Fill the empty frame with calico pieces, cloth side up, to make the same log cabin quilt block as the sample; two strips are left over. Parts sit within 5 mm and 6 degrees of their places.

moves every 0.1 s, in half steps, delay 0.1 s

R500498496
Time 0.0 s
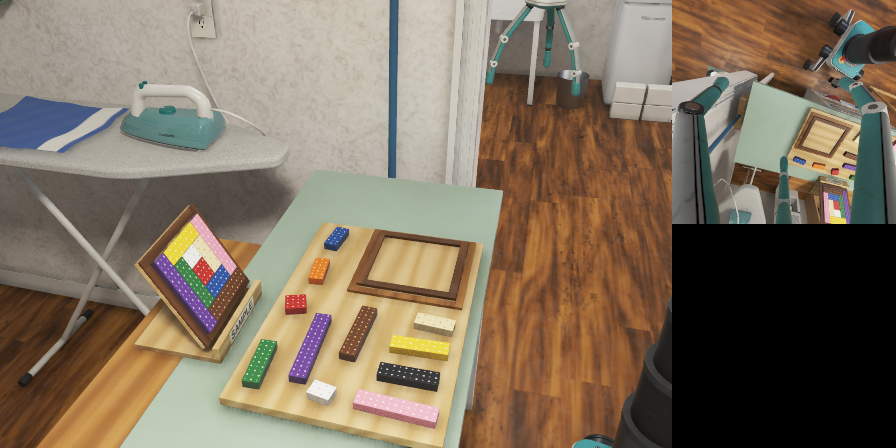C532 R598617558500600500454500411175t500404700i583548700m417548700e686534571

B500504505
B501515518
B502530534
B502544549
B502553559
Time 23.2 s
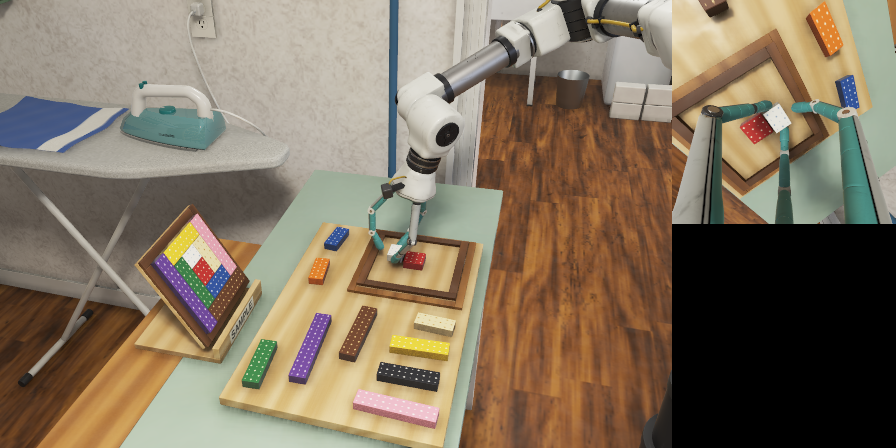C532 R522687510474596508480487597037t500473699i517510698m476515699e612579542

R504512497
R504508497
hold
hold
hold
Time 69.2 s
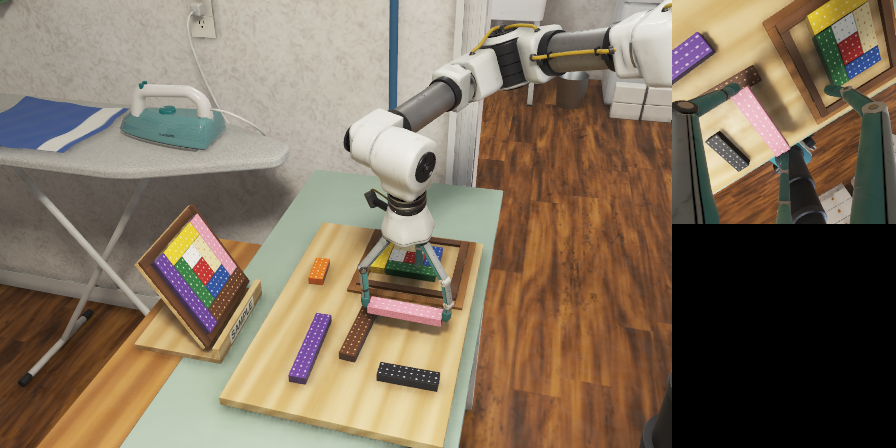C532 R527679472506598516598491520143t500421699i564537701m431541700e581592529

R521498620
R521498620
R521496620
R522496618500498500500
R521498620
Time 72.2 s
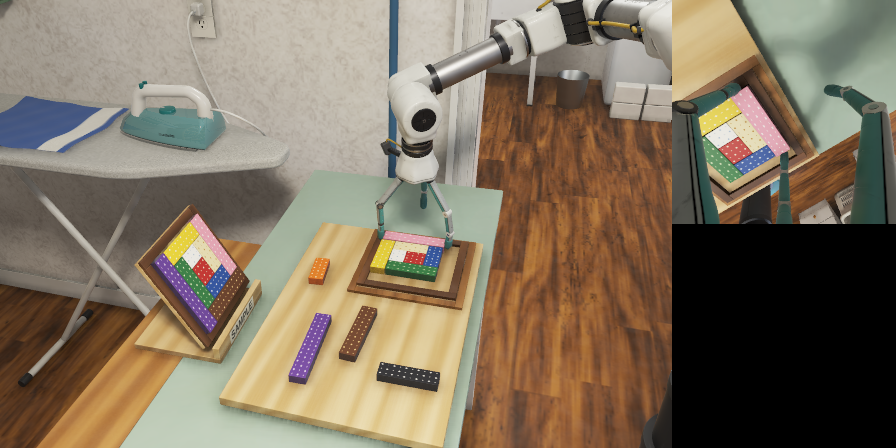C532 R537688532505598517597491522143t500421699i564537701m430541700e613580542

Rt500501500m500501500
Rt500499500i501501500m499500500
Rt500498500i502501500m499500500
Rt500497500i503502500m498500500
Rt500496500i503502500m498501500
Rt500493500i506503500m496502500
Rt500492500i506503499m497501500
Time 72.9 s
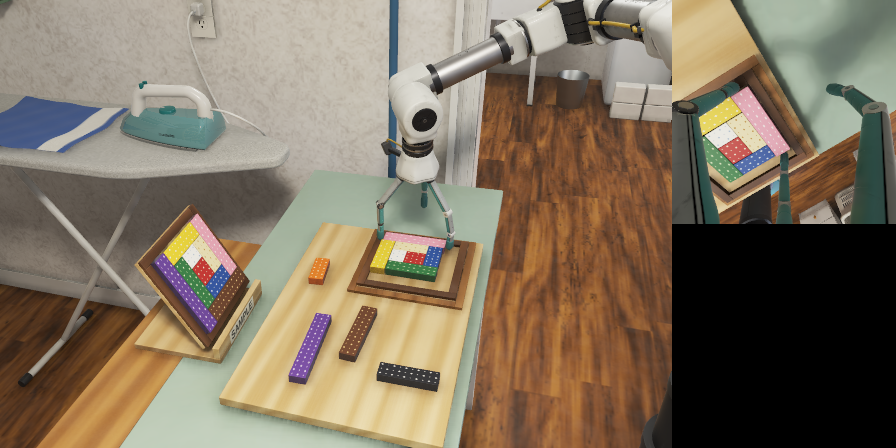C532 R537688532505598517597492522153t500417700i569540701m426544700e613580542

Ri505503499m500499500
Rm501499500
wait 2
R500494498i501501500m499500500
R500488498
R499478496t500500499
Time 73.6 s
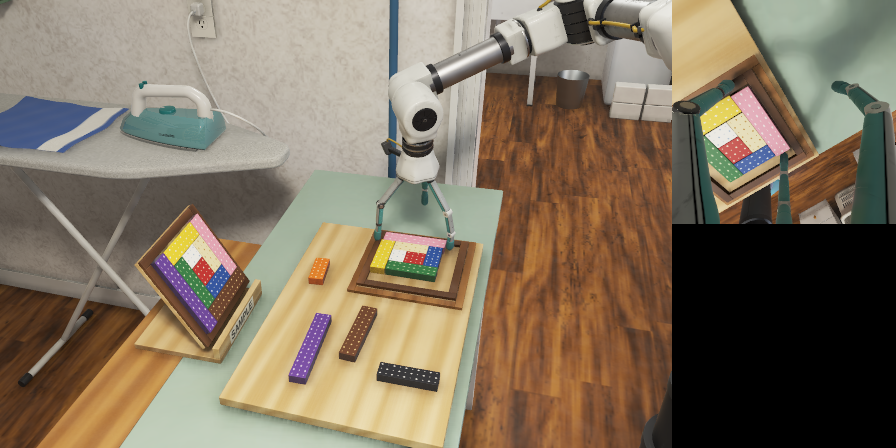C532 R537687532505598517597491522161t500411699i574543700m425543700e613580542

R498470488500498498500t500502500
R492468469496494498500e492488501
R483470443494490499500e480496498
R475478414490486497500
R469486393488482497500
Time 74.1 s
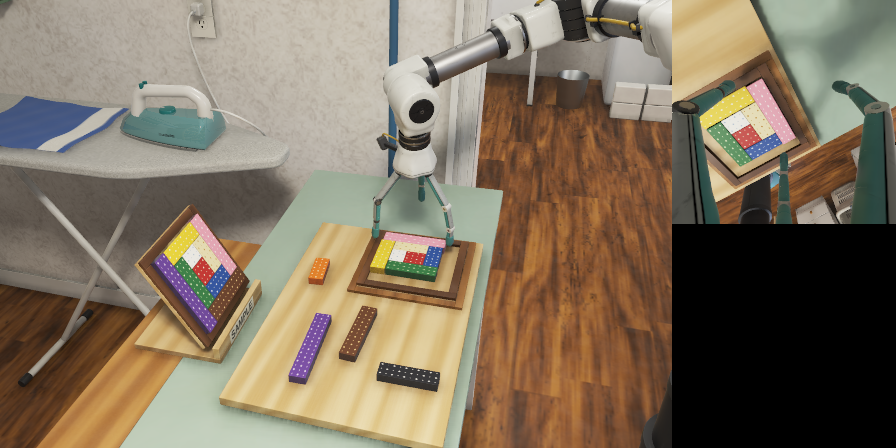C532 R534681523505599514596491528160t500413699i574544700m425543700e609580541

R465492381487480494500
R463496378487480494500
R461496376487480494500
R461496378487480494500
R461496376487480494500
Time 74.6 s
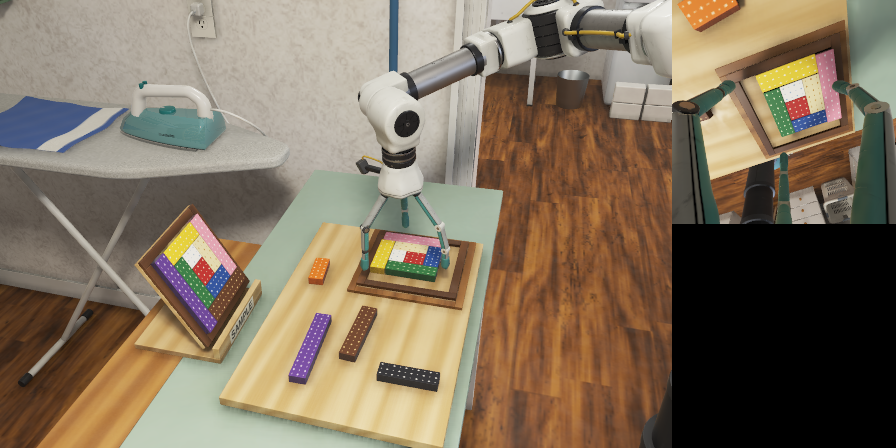C532 R527681498508600506590491542160t500413699i574544700m425543700e598585537

R461498376487480494500
R461500376489480495500e423528456
R461502378489480495500e420526450
R463506380489480493500
R466510387489480493500
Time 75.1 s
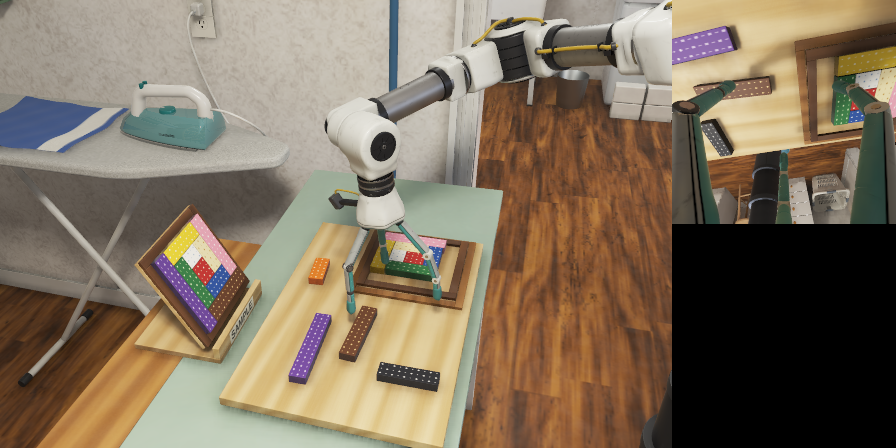C532 R517682468513599497581491558160t500413699i574544700m425543700e575594525

R472514406491484495500
R480516431492490497500
R491514461496494498500
R496508483
R501504494
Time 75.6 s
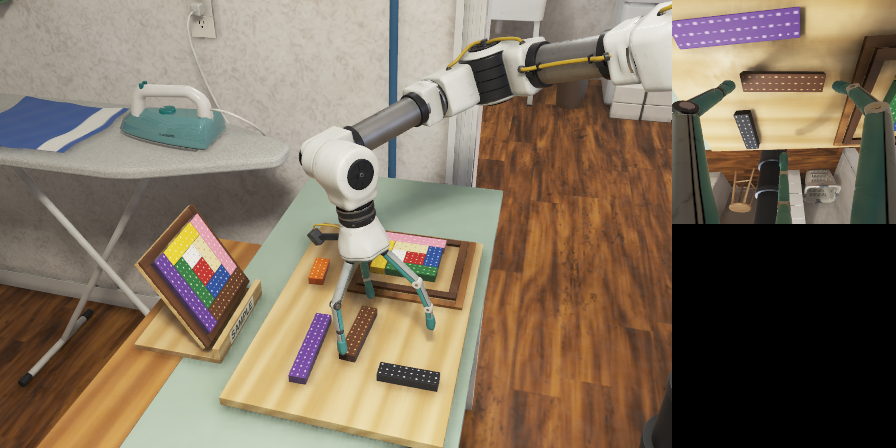C532 R513685453518598494576491565160t500413699i574544700m425543700e566598516

hold
hold
hold
R500504498
R500510498
R502518498
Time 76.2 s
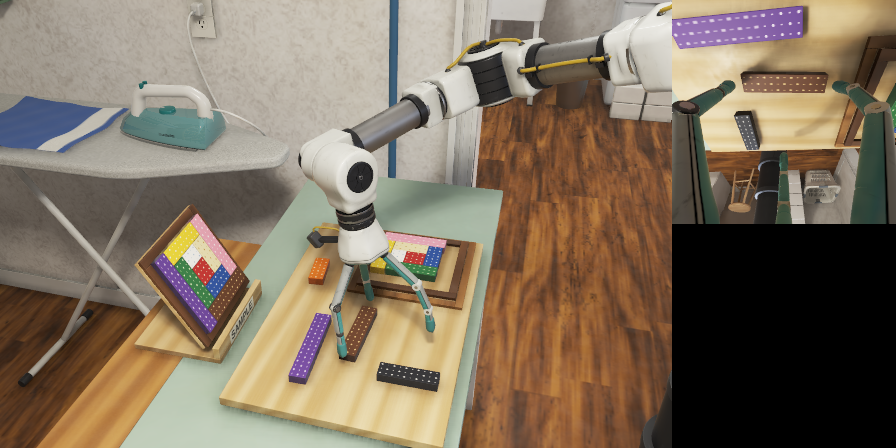C532 R513686453517598494576491565160t500413699i574544700m425543700e566599516

R502522498t500503500i499499500m502499500
R502518498t500509500i494496500m507496500
R500512498t500504500i500499500m501500500
Rt500504501i495497501m506497501
Rt500503501i495497501m505497501
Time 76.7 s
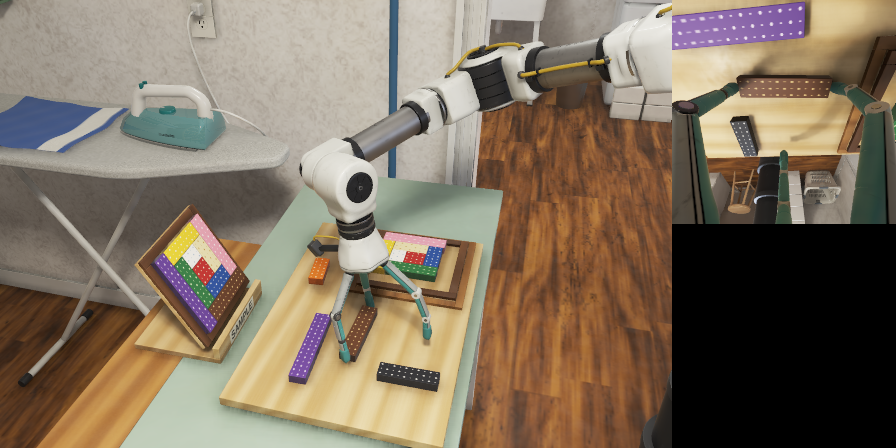C532 R513690453518598494576491565150t500420699i571541700m430540700e566600515

Rt500504501i494496501m506496501
hold
Rt500504500
Rm501500500
R502492498i497495501
R502486498
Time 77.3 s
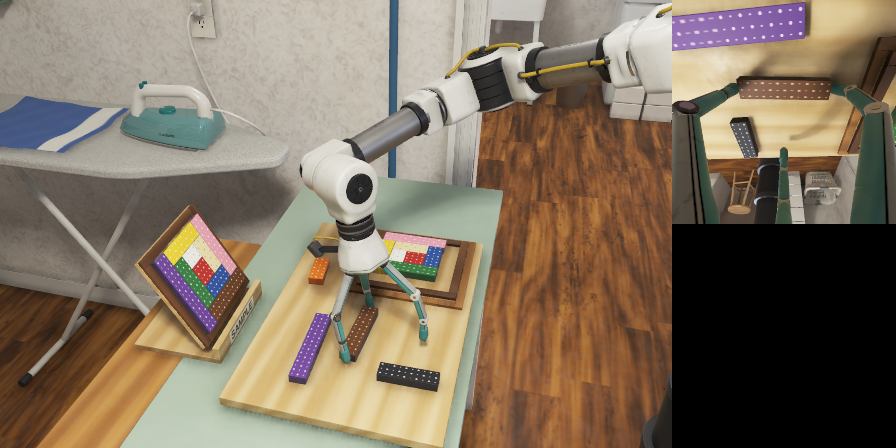C532 R513690453517598494576491565144t500421700i569541700m435537701e566601515

R504474500
R507466505
R524460519
R542460537500498500500
R563464560
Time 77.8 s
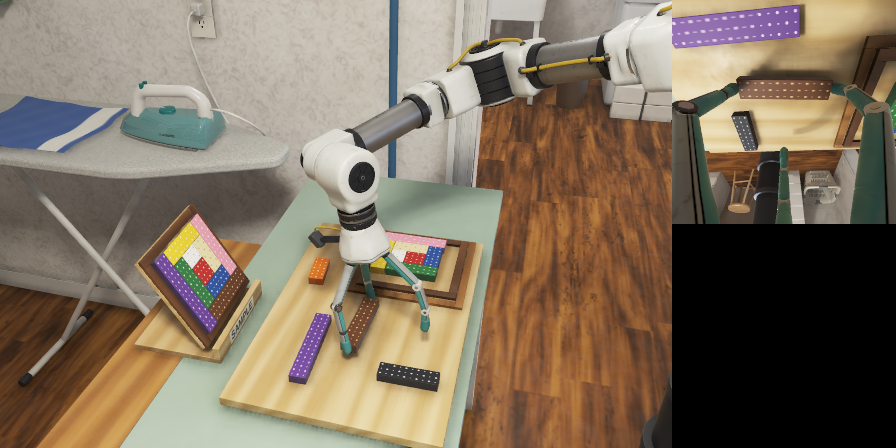C532 R514685455517598494576491565144t500421699i570541700m435537701e568598517

R577470574500498500500
R586482583500498498500
R588490586500496498500
R588496586
R588496586
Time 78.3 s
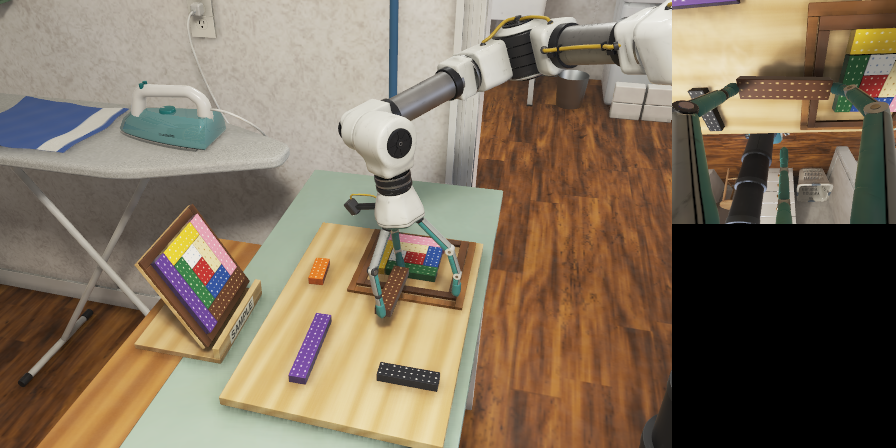C532 R532680474517598494574491567144t500421699i570541700m435537701e590590534

R588498586500498500500
R588498586500496500500
R586502583500496498500
R581504579
R566508565500498498500
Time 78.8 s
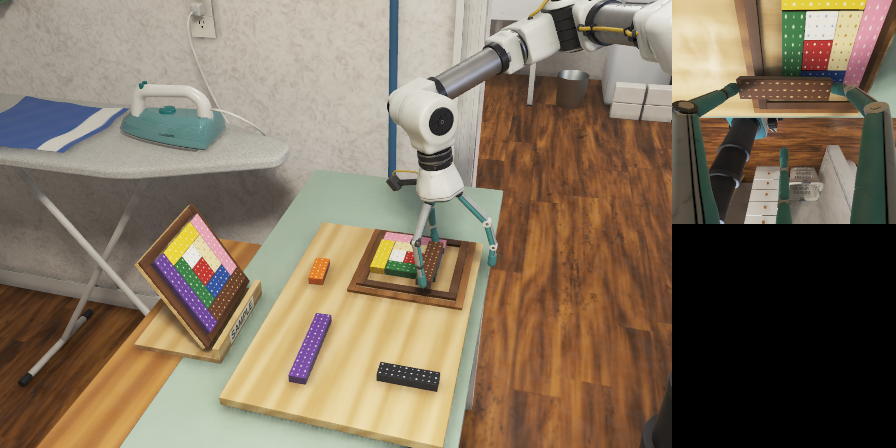C532 R550680492517598494573491568144t500421699i570541700m435537701e609582541

R549508546
R529506526t500504501i497494500
R513504510
hold
hold
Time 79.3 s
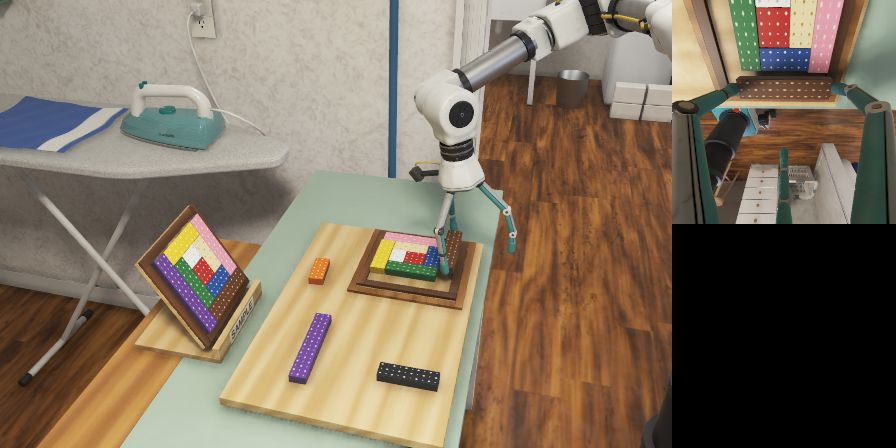C532 R560682502518598494572491569144t500421700i571540700m435537701e620576543

hold
R502504496
R502510496
R502514496
R500512498
